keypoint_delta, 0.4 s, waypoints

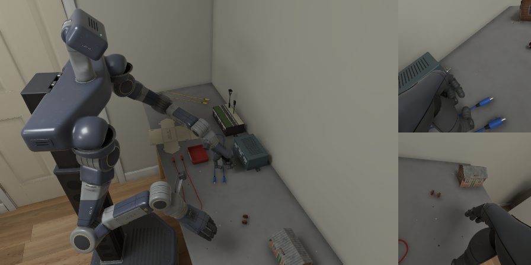R -12 895 541, 2 96 28, 93 8 -36, 96, tips 15 -12 123, 21 106 124, 4 106 125, -13 107 122, -28 104 102. L 108 980 875, -1 97 -26, -100 0 4, 9, tips 17 -30 106, 18 -65 108, 6 -43 74, -10 -40 66, -21 -39 60. Base. Camera 1020, -1 65 76, 100 1 0

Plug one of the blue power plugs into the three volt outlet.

R500500500t500500500i500500500r500500500 L501543485505500500496500500t500500501i499500500m501500499r500500500l500499500 B500500500
